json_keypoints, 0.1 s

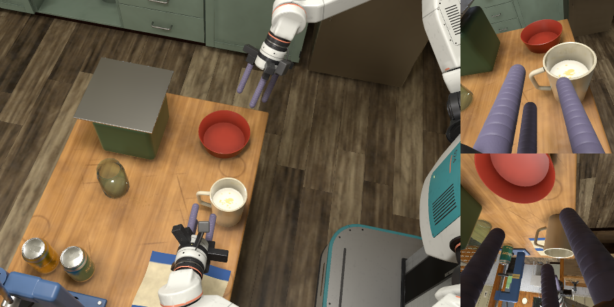R 651 -186 209, 23 50 -83, -77 -43 -47, 71. L 709 185 192, 8 -91 -40, -100 -8 -1, 42. Camera 586 601 1241, 7 -50 -86, -98 -21 4
{"right": {"points": [623.4, -246.9, 309.0, 686.0, -166.8, 230.6, 616.0, -205.8, 187.6]}, "left": {"points": [699.9, 294.4, 240.0, 678.1, 182.3, 191.8, 739.8, 187.2, 192.4]}}

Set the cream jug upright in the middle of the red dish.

{"right": {"points": [606.8, -277.8, 322.0, 673.9, -204.2, 240.5, 599.0, -240.5, 199.1]}, "left": {"points": [732.6, 280.6, 220.5, 700.1, 174.1, 166.1, 761.9, 172.7, 167.0]}}
